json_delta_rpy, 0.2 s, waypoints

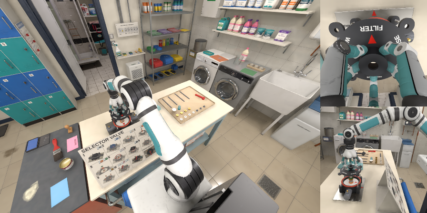R 719 73 189, -1 1 -100, 83 56 0, 49, tips 0 -33 145, 30 -10 146, 18 25 145, -19 27 145, -31 -10 146. Base. Head -33 44. Camera 12 143 856, 59 -39 -70, -55 -83 0

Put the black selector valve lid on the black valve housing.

{"arm": {"position": {"x": -2.0, "y": 13.9, "z": -51.2}, "rotation": {"roll": -0.4, "pitch": 0.1, "yaw": -0.4}, "grip": 0.21, "thumb": {"thumb_x": 0.0, "thumb_y": 22.7, "thumb_z": -11.2}, "index": {"index_x": -34.9, "index_y": 10.3, "index_z": -22.0}, "middle": {"middle_x": -22.7, "middle_y": -25.2, "middle_z": -19.0}, "ring": {"ring_x": 20.2, "ring_y": -27.9, "ring_z": -19.2}, "little": {"little_x": 34.1, "little_y": 11.5, "little_z": -20.5}}, "base": {"forward": -0.1, "left": -0.2, "turn_left": 0.0}}
